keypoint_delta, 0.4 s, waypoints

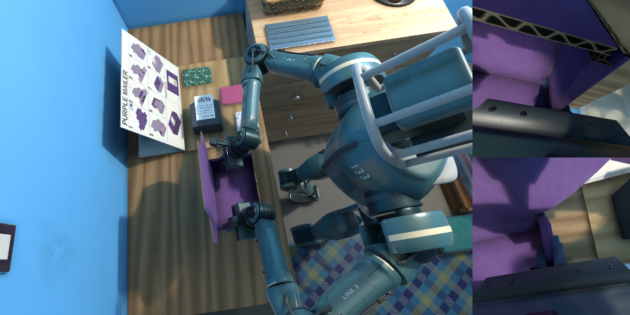R -105 952 334, -50 86 -8, -15 0 99, 9. L -69 953 104, -49 87 -8, 15 0 -99, 9. Base. Camera 1822, -5 94 35, 100 5 0

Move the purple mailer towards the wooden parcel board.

R503545505495499512499498495 L500545504498499509501499493 B500500500
